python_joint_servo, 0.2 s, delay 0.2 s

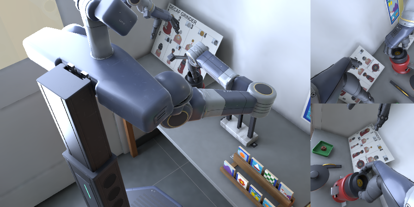R joints 30 76 -92 103 54 -61 40, 475 4 976, -1 1 -100, 79 62 0, 46, tips 2 17 123, 26 76 125, 8 80 125, -10 43 56, -22 42 51. L joints 48 68 -55 100 68 -89 3, 516 189 1094, 0 0 -100, -83 56 0, 96, tips 15 12 123, 21 -106 124, 4 -106 125, -13 -107 122, -28 -104 102. Torso joints 622. Base. Camera -433 -672 1981, 48 50 -72, 65 -75 -8
right.servo_j([0.520, 1.332, -1.600, 1.790, 0.939, -1.071, 0.704])
right.gripper.move(0.046)
right.move_thumb(0.002, 0.017, 0.123)
right.move_index(0.026, 0.076, 0.125)
right.move_middle(0.008, 0.080, 0.125)
right.move_ring(-0.010, 0.043, 0.056)
right.move_little(-0.022, 0.042, 0.051)
left.servo_j([0.845, 1.191, -0.962, 1.742, 1.183, -1.549, 0.055])
left.gripper.move(0.096)
left.move_thumb(0.015, 0.012, 0.123)
left.move_index(0.021, -0.106, 0.124)
left.move_middle(0.004, -0.106, 0.125)
left.move_ring(-0.013, -0.107, 0.122)
left.move_little(-0.028, -0.104, 0.102)
torso.move(0.622)
base.move(0.000, 0.000, 0.000)

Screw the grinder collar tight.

right.servo_j([0.366, 1.272, -1.549, 1.805, 0.671, -1.458, 1.272])
right.gripper.move(0.031)
right.move_thumb(0.028, 0.055, 0.112)
right.move_index(0.022, 0.058, 0.121)
right.move_middle(0.006, 0.058, 0.118)
right.move_little(-0.021, 0.041, 0.051)
left.servo_j([0.846, 1.189, -0.963, 1.744, 1.181, -1.549, 0.055])
